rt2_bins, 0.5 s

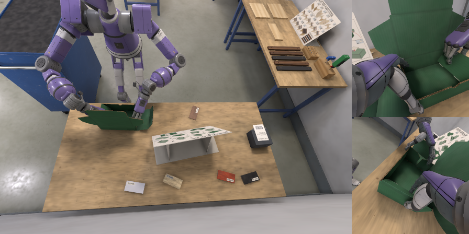R 520 -115 62, -2 -12 -99, 12 99 -12, 15, tips 15 29 125, 15 73 126, 6 43 74, -10 40 66. L 502 91 71, 1 -47 -88, -99 10 -7, 96, tips 15 19 119, 21 -110 122, 7 -115 121, -14 -110 121. Base. Camera 1019 259 1039, -44 10 -89, 8 99 8

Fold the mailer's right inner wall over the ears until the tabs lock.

0 128 126 119 107 130 128 255 130 150 121 131 106 121 128 128 123 128 128 123 128 128 128 128 128 128 0 128 128 128 128 128 128 128 128 128 128 128 128 128 128 128
